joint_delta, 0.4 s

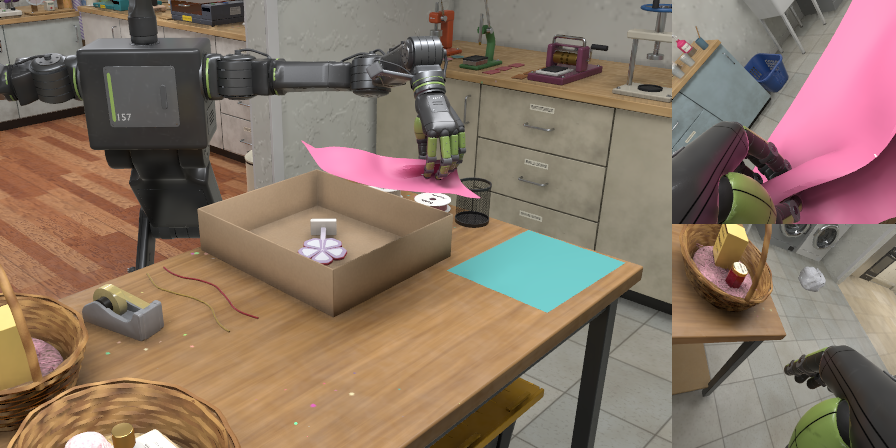R joints 71 79 -45 130 -103 88 -132, 398 -310 244, 0 0 -100, 100 0 0, 96, tips 15 -12 123, 21 106 124, 4 106 125, -13 107 122, -28 104 102. L joints 97 81 -76 69 84 -72 3, 480 620 250, 2 -4 -100, -96 -27 -1, 12, tips 17 -37 123, 21 -58 125, 4 -71 124, -12 -61 121, -28 -65 110. Torso joints 376. Camera 1760 454 699, -92 0 -40, 0 100 -1

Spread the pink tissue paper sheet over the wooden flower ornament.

L477543515544618485338488t499492497i500507498m500500500r500499500l500501500
